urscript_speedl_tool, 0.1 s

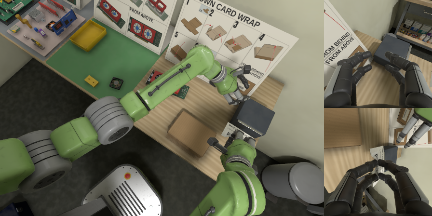R 256 569 99, 39 75 54, 44 -66 61, 0, tips 19 -5 146, 18 5 146, -18 6 146, -18 -5 145. L 310 592 282, 76 64 -12, -13 -4 -99, 30, tips 18 23 147, 18 -23 147, -18 -23 146, -18 26 147. Base. Camera 717, 2 94 35, 100 -2 0

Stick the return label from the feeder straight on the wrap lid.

speedl(in_tool([0.184, -0.073, 0.006, -0.15, 0.00, 0.03]), a=5) # right
rq_move(255) # right
set_thumb([0.000, 0.000, 0.000]) # right
set_index([0.000, 0.000, 0.000]) # right
set_middle([0.000, 0.000, 0.000]) # right
set_ring([0.000, 0.000, 0.000]) # right
speedl(in_tool([-0.132, 0.003, -0.187, -0.17, -0.36, -0.13]), a=5) # left
rq_move(195) # left
set_thumb([0.000, 0.000, 0.000]) # left
set_index([0.000, 0.000, 0.000]) # left
set_middle([0.000, 0.000, 0.000]) # left
set_ring([0.000, 0.000, 0.000]) # left
set_base([0.000, 0.000, 0.00])
